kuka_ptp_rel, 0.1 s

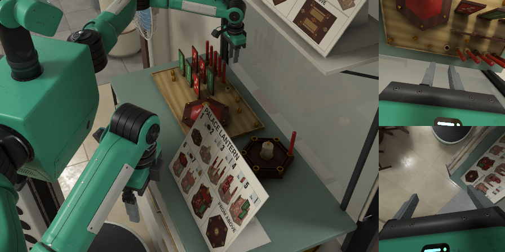R joints 99 46 -65 117 -69 115 -104, 455 -207 1309, 0 0 -100, 0 100 0, 110. L joints 95 92 -102 86 90 -83 34, 440 710 1044, 0 0 -100, -64 77 0, 29. Torso joints 743. Base. Camera 733 -708 2064, -23 68 -70, 95 31 -2

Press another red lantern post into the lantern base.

L: PTP_REL {A1 -0.78, A2 1.33, A3 -0.26, A4 -0.85, A5 0.19, A6 1.03, A7 -2.19}
